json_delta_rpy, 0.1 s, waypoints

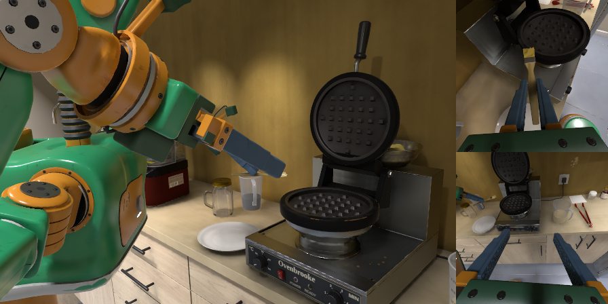R 321 -204 417, 56 66 -50, 68 -71 -18, 80. L 360 338 248, 69 -18 -70, -26 -97 0, 16. Camera 316 -559 495, -2 98 -21, 100 1 -5

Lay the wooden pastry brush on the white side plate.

{"right": {"position": {"x": -0.2, "y": 0.2, "z": 0.2}, "rotation": {"roll": -0.1, "pitch": -0.1, "yaw": -0.1}}, "left": {"position": {"x": -23.6, "y": 18.6, "z": -11.5}, "rotation": {"roll": 0.0, "pitch": 0.7, "yaw": 4.6}, "grip": 0.00}}
